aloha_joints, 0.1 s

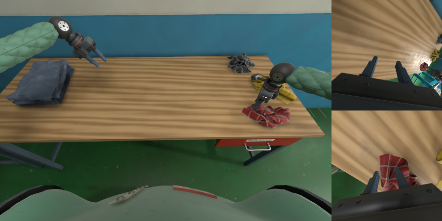R joints 62 79 -81 116 77 -75 -16, 607 -497 891, 0 0 -100, 81 -59 0, 43. L joints 68 62 -71 97 104 -73 35, 796 357 1022, 4 -50 -87, 8 -86 50, 51. Torso joints 747. Base. Head 0 54. Camera 134 -1 1496, 58 0 -82, 0 -100 0
[1.193, 1.082, -1.232, 1.692, 1.820, -1.270, 0.606, 0.46, 1.083, 1.375, -1.414, 2.018, 1.342, -1.318, -0.281, 0.39, 0.747, 0.000, 0.000, 0.000, -0.001, 0.949]

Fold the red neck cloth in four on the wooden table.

[1.193, 1.082, -1.232, 1.692, 1.820, -1.270, 0.606, 0.46, 1.084, 1.365, -1.437, 2.011, 1.328, -1.297, -0.425, 0.39, 0.747, 0.000, 0.000, 0.001, 0.001, 0.948]
